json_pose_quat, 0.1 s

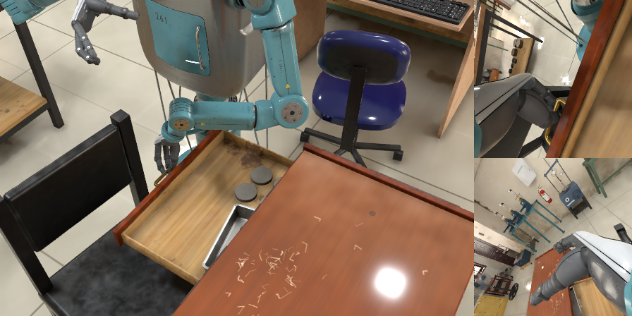R 455 118 539, 12 98 -14, 93 -16 -33, 96, tips 15 -12 123, 21 106 124, 4 106 125. L 344 77 12, 40 19 -90, 27 91 31, 1, tips 17 -31 123, 21 -45 123, 4 -50 123. Camera 1043 832 1110, -56 -40 -72, -56 83 -3
{"right": {"position": [0.455, 0.118, 0.539], "rotation": [0.511, -0.642, -0.399, -0.409], "gripper": 0.096, "thumb": [0.015, -0.012, 0.123], "index": [0.021, 0.106, 0.124], "middle": [0.004, 0.106, 0.125]}, "left": {"position": [0.344, 0.077, 0.012], "rotation": [0.185, 0.163, 0.961, 0.128], "gripper": 0.001, "thumb": [0.017, -0.031, 0.123], "index": [0.021, -0.045, 0.123], "middle": [0.004, -0.050, 0.123]}}

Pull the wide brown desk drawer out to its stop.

{"right": {"position": [0.455, 0.117, 0.539]}, "left": {"position": [0.344, 0.049, 0.012], "rotation": [0.192, 0.173, 0.959, 0.120], "gripper": 0.000, "thumb": [0.017, -0.041, 0.120], "index": [0.019, -0.038, 0.120], "middle": [0.004, -0.049, 0.123]}}
